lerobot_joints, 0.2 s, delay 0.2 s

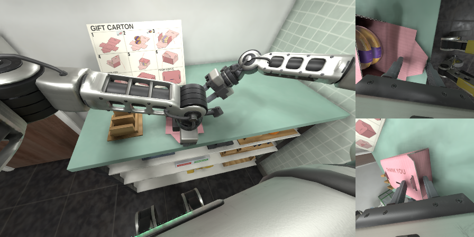R joints 89 74 -101 106 -58 49 33, 441 -233 867, 21 65 -73, -21 -70 -68, 44. L joints 91 -8 -101 99 -104 79 2, 325 -127 821, 21 -6 -98, -93 29 -22, 60. Torso joints 327. Base. Head -19 50. Camera 112 -25 1196, 61 -21 -77, -32 -95 0
{"right_j1.pos": 89.1, "right_j2.pos": 74.3, "right_j3.pos": -100.6, "right_j4.pos": 106.4, "right_j5.pos": -58.2, "right_j6.pos": 49.2, "right_j7.pos": 33.3, "right_grip.pos": 40, "left_j1.pos": 90.6, "left_j2.pos": -7.8, "left_j3.pos": -100.9, "left_j4.pos": 98.5, "left_j5.pos": -103.9, "left_j6.pos": 79.3, "left_j7.pos": 1.8, "left_grip.pos": 54, "t1.pos": 326.8, "forward.pos": 0.0, "left.pos": 0.0, "turn_left.pos": 0.0, "pan.pos": -18.9, "tilt.pos": 50.0}

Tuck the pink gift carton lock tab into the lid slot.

{"right_j1.pos": 89.0, "right_j2.pos": 73.7, "right_j3.pos": -101.1, "right_j4.pos": 106.2, "right_j5.pos": -59.1, "right_j6.pos": 49.4, "right_j7.pos": 33.9, "right_grip.pos": 39, "left_j1.pos": 95.2, "left_j2.pos": -7.0, "left_j3.pos": -97.9, "left_j4.pos": 100.9, "left_j5.pos": -104.4, "left_j6.pos": 81.2, "left_j7.pos": 3.1, "left_grip.pos": 54, "t1.pos": 326.5, "forward.pos": 0.1, "left.pos": 0.0, "turn_left.pos": 0.0, "pan.pos": -18.9, "tilt.pos": 50.0}
